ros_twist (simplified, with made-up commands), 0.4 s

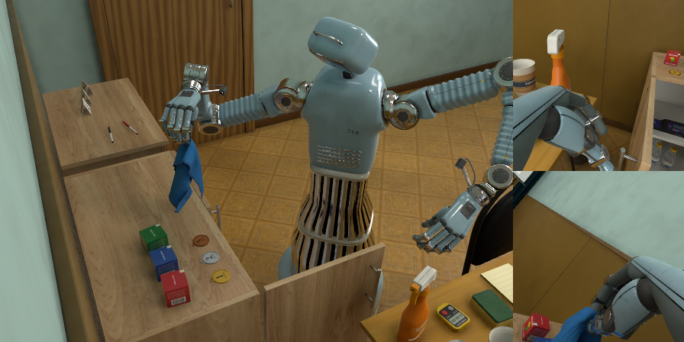R 482 -383 1100, 41 8 -91, 89 18 42, 0, tips 15 78 124, 22 90 127, 5 89 127, -11 90 122, -28 93 106. L 411 297 886, -26 -60 -76, -96 24 14, 45, tips 16 -59 127, 25 -120 128, 6 -120 127, -11 -121 122, -27 -123 106. Camera 1497 187 1787, -77 -27 -57, -33 95 -1

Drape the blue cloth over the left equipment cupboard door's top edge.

right_twist: {linear: {x: 0.059, y: 0.235, z: -0.005}, angular: {x: 0.00, y: 0.00, z: 0.47}}
right_gripper: {position: 0.000}
right_thumb: {thumb_x: 0.000, thumb_y: 0.000, thumb_z: 0.000}
right_index: {index_x: 0.000, index_y: 0.000, index_z: 0.000}
right_middle: {middle_x: 0.000, middle_y: 0.000, middle_z: 0.000}
right_ring: {ring_x: 0.000, ring_y: 0.000, ring_z: 0.000}
right_little: {little_x: 0.000, little_y: 0.000, little_z: 0.000}
left_twist: {linear: {x: 0.000, y: 0.000, z: 0.000}, angular: {x: 0.00, y: 0.00, z: 0.00}}
left_gripper: {position: 0.045}
left_thumb: {thumb_x: 0.000, thumb_y: 0.000, thumb_z: 0.000}
left_index: {index_x: 0.000, index_y: 0.000, index_z: 0.000}
left_middle: {middle_x: 0.000, middle_y: 0.000, middle_z: 0.000}
left_ring: {ring_x: 0.000, ring_y: 0.000, ring_z: 0.000}
left_little: {little_x: 0.000, little_y: 0.000, little_z: 0.000}
